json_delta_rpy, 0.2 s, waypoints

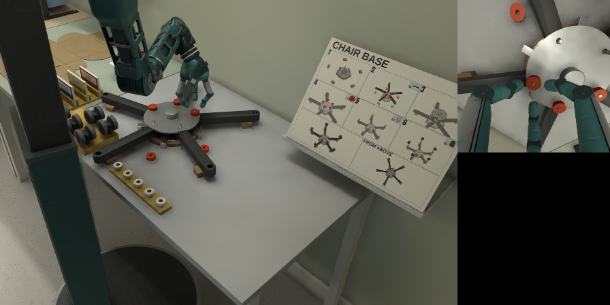R 370 184 886, 0 0 -100, -54 84 0, 40, tips 0 -28 152, 25 14 152, -24 14 153. Base. Camera -169 -935 1640, 41 67 -61, 87 -50 4

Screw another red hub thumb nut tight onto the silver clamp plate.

{"arm": {"position": {"x": -0.3, "y": -0.5, "z": 18.7}, "thumb": {"thumb_x": 0.0, "thumb_y": 0.0, "thumb_z": 0.1}, "index": {"index_x": 0.5, "index_y": 0.4, "index_z": -0.1}, "middle": {"middle_x": -0.5, "middle_y": -0.1, "middle_z": 0.1}}}
